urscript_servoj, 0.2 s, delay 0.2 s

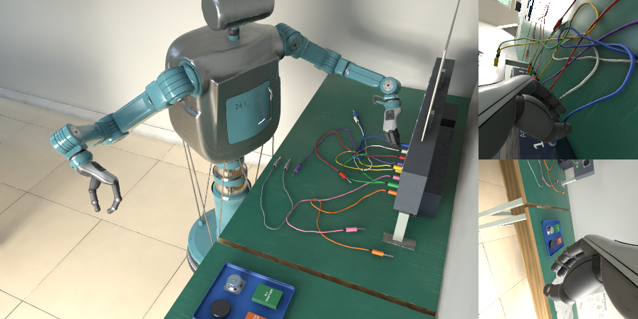R joints -38 28 88 115 95 -89 -88, 181 -595 225, 35 -39 -85, 74 67 -1, 25, tips 15 27 124, 21 67 125, 4 67 125. L joints -1 55 8 86 87 -58 -95, 444 496 44, 38 23 -90, -38 92 7, 18, tips 15 -30 125, 21 -63 125, 4 -63 125. Torso joints 292. Base. Camera 1164 -872 1114, -62 49 -62, 65 76 -4
servoj([-0.6675, 0.4927, 1.5286, 2.0050, 1.6555, -1.5483, -1.5367]) # right
rq_move(189) # right
set_thumb([0.015, 0.027, 0.124]) # right
set_index([0.021, 0.067, 0.125]) # right
set_middle([0.004, 0.067, 0.125]) # right
servoj([-0.0144, 0.9623, 0.1452, 1.5012, 1.5241, -1.0086, -1.6661]) # left
rq_move(208) # left
set_thumb([0.015, -0.030, 0.125]) # left
set_index([0.021, -0.063, 0.125]) # left
set_middle([0.004, -0.063, 0.125]) # left
set_torso([0.292])
set_base([0.000, 0.000, 0.0000])

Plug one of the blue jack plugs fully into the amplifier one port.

servoj([-0.6676, 0.4933, 1.5279, 2.0055, 1.6546, -1.5479, -1.5355]) # right
set_index([0.021, 0.068, 0.125]) # right
servoj([-0.1573, 0.8820, 0.2801, 1.5615, 1.5771, -0.9150, -1.7899]) # left
rq_move(207) # left
set_middle([0.004, -0.062, 0.125]) # left
set_base([0.000, 0.000, 0.0002])
